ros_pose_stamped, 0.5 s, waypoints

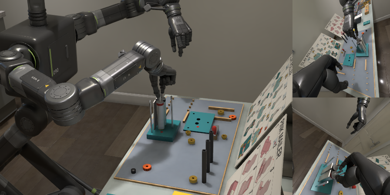R 486 -9 183, 0 6 -100, 18 98 6, 8, tips 16 30 125, 16 62 126, 7 44 66, -10 42 59, -22 41 53. L 482 242 245, 0 0 -100, -64 77 0, 24, tips 15 -19 124, 15 -74 126, 6 -43 74, -10 -40 66, -21 -39 60. Base. Camera 895 -1253 821, -31 84 -45, 94 32 -6
right_pose: {position: {x: 0.4858, y: -0.0093, z: 0.1827}, orientation: {x: -0.088, y: -0.996, z: -0.030, w: 0.002}}
right_gripper: {position: 0.0085}
right_thumb: {thumb_x: 0.0159, thumb_y: 0.0296, thumb_z: 0.1246}
right_index: {index_x: 0.0161, index_y: 0.0624, index_z: 0.1257}
right_middle: {middle_x: 0.0067, middle_y: 0.0437, middle_z: 0.0662}
right_ring: {ring_x: -0.0097, ring_y: 0.0416, ring_z: 0.0592}
right_little: {little_x: -0.0218, little_y: 0.0409, little_z: 0.0532}
left_pose: {position: {x: 0.4818, y: 0.2419, z: 0.2448}, orientation: {x: 0.339, y: -0.941, z: 0.001, w: 0.000}}
left_gripper: {position: 0.0245}
left_thumb: {thumb_x: 0.0154, thumb_y: -0.0193, thumb_z: 0.1245}
left_index: {index_x: 0.0152, index_y: -0.0744, index_z: 0.1257}
left_middle: {middle_x: 0.0064, middle_y: -0.0431, middle_z: 0.0740}
left_ring: {ring_x: -0.0098, ring_y: -0.0401, ring_z: 0.0661}
left_little: {little_x: -0.0211, little_y: -0.0388, little_z: 0.0598}
base: {forward: 0.0000, left: 0.0000, turn_left: 0.000}

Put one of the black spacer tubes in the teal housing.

right_pose: {position: {x: 0.4890, y: -0.0117, z: 0.2006}, orientation: {x: -0.090, y: -0.995, z: -0.030, w: 0.002}}
right_gripper: {position: 0.0133}
right_thumb: {thumb_x: 0.0148, thumb_y: 0.0265, thumb_z: 0.1247}
right_index: {index_x: 0.0150, index_y: 0.0670, index_z: 0.1257}
right_middle: {middle_x: 0.0063, middle_y: 0.0435, middle_z: 0.0719}
right_ring: {ring_x: -0.0097, ring_y: 0.0400, ring_z: 0.0651}
right_little: {little_x: -0.0212, little_y: 0.0397, little_z: 0.0586}
left_pose: {position: {x: 0.4819, y: 0.2420, z: 0.2448}, orientation: {x: 0.339, y: -0.941, z: 0.001, w: 0.000}}
left_gripper: {position: 0.0246}
left_thumb: {thumb_x: 0.0155, thumb_y: -0.0189, thumb_z: 0.1245}
left_index: {index_x: 0.0152, index_y: -0.0742, index_z: 0.1257}
left_middle: {middle_x: 0.0062, middle_y: -0.0432, middle_z: 0.0735}
left_ring: {ring_x: -0.0099, ring_y: -0.0402, ring_z: 0.0658}
left_little: {little_x: -0.0208, little_y: -0.0387, little_z: 0.0599}
base: {forward: 0.0001, left: -0.0001, turn_left: 0.000}
